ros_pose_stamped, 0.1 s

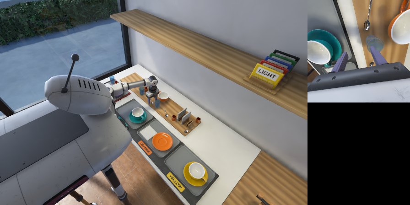R 725 252 126, -1 0 -100, 100 0 -1, 68. Base. Camera 88 -490 1123, 46 52 -72, 76 -65 1
pose: {position: {x: 0.7253, y: 0.2516, z: 0.1258}, orientation: {x: -0.707, y: -0.707, z: 0.004, w: 0.004}}
gripper: {position: 0.0680}
base: {forward: 0.0000, left: 0.0000, turn_left: 0.000}

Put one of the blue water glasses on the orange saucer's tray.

pose: {position: {x: 0.7643, y: 0.2486, z: 0.1280}, orientation: {x: -0.707, y: -0.707, z: 0.001, w: 0.003}}
base: {forward: 0.0000, left: 0.0003, turn_left: 0.000}
